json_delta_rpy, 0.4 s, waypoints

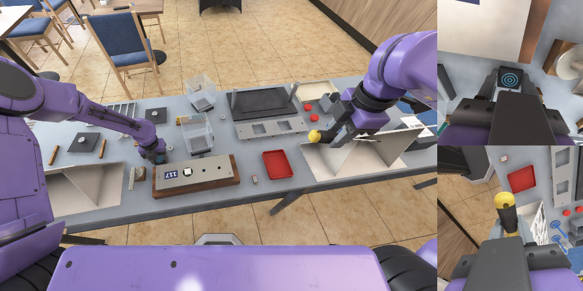R 379 -300 318, 0 0 -100, 100 0 0, 32. L 476 258 16, 1 0 -100, -16 99 -1, 51. Base. Head 0 57. Camera 120 0 682, 54 0 -84, 0 -100 0

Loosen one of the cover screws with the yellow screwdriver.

{"right": {"position": {"x": 1.2, "y": 8.5, "z": -0.6}, "rotation": {"roll": 1.8, "pitch": 0.0, "yaw": 0.0}, "grip": 0.23}, "left": {"position": {"x": 0.3, "y": 0.8, "z": 8.7}, "rotation": {"roll": -0.1, "pitch": 0.3, "yaw": 0.0}, "grip": 0.67}, "base": {"forward": 0.0, "left": 0.0, "turn_left": 0.1}, "head": {"pan": 0.2, "tilt": -0.8}}
